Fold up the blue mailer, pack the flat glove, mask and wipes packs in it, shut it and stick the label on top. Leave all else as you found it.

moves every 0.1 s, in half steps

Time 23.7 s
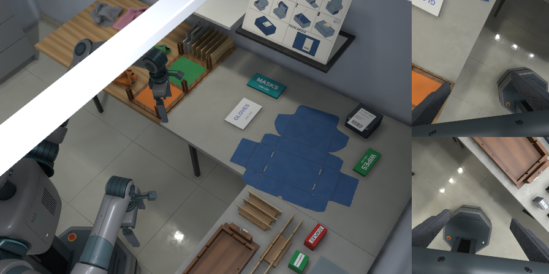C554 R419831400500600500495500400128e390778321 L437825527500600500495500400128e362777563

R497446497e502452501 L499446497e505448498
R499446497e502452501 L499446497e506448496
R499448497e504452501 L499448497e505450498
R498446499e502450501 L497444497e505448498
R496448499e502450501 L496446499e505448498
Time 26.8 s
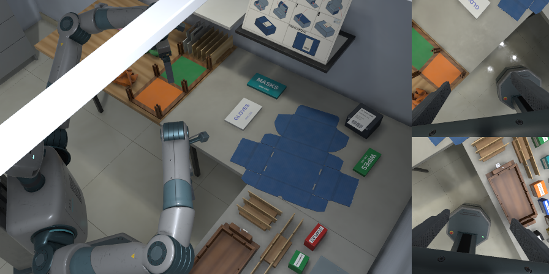C554 R466802428500600500529500404128e461748342 L441796554500600500529500404128e358746564

B560475564
B560475565
B560475565
B560475564
B558476562
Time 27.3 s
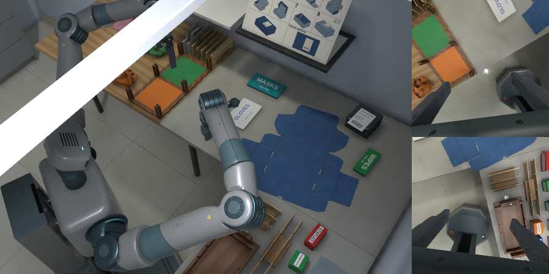C554 R492802456500600500550500414128e507748371 L438796573500600500551500414128e355746563

B556477560
B553478557
B549479553
B545481548
B540482543
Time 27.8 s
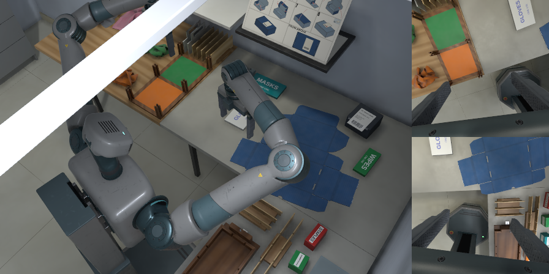C554 R509802484500600500566500425128e541748405 L432796588500600500566500425128e353746562

B535484538
B529487532
B523490526
B517492519
B511495512
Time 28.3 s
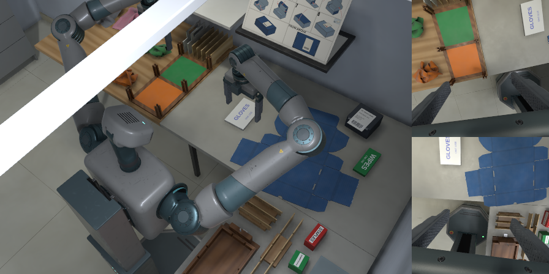C554 R514802499500600499573500432128e556748426 L428796595500600500573500432128e352746561

hold
hold
hold
hold
hold
